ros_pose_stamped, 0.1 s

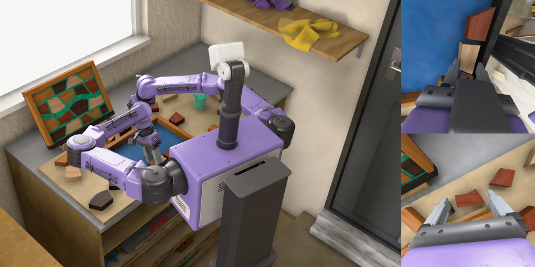R 693 -23 76, 44 -1 -90, -2 -100 0, 88. L 411 61 56, -33 -9 -94, -91 -24 34, 41. Base. Camera -858 768 1457, 61 -45 -65, -55 -83 5
right_pose: {position: {x: 0.6934, y: -0.0228, z: 0.0758}, orientation: {x: 0.974, y: -0.011, z: 0.225, w: 0.001}}
right_gripper: {position: 0.0883}
left_pose: {position: {x: 0.4109, y: 0.0606, z: 0.0560}, orientation: {x: 0.781, y: -0.600, z: -0.104, w: 0.136}}
left_gripper: {position: 0.0414}
base: {forward: 0.0000, left: 0.0000, turn_left: 0.000}

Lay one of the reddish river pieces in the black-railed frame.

right_pose: {position: {x: 0.6932, y: -0.0230, z: 0.0758}, orientation: {x: 0.974, y: -0.011, z: 0.225, w: 0.001}}
left_pose: {position: {x: 0.4043, y: 0.0591, z: 0.0557}, orientation: {x: 0.781, y: -0.599, z: -0.108, w: 0.138}}
base: {forward: 0.0000, left: 0.0000, turn_left: 0.001}
